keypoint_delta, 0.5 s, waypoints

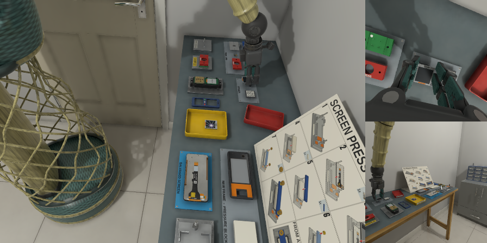R 307 627 777, 21 98 0, -4 0 -100, 40. Base. Camera 680, 2 77 64, 100 -3 0

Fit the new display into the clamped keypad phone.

R398481494501500494499500504 B500500500
